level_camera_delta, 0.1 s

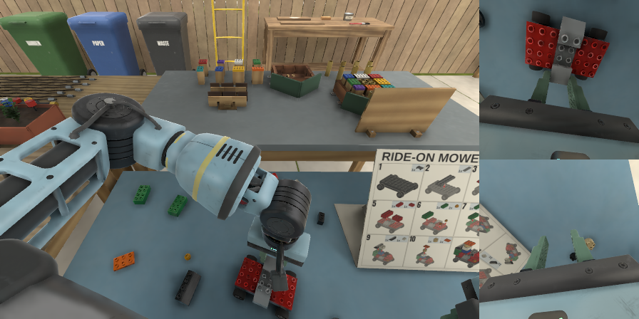R 345 435 46, 1 100 0, -37 0 -93, 41. L 76 494 192, 0 100 0, -93 0 38, 31. Base. Head 20 43. Camera 1297, 0 68 73, 100 0 0

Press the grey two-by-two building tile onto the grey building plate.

R500500500 L500502500500500500469 B500500500
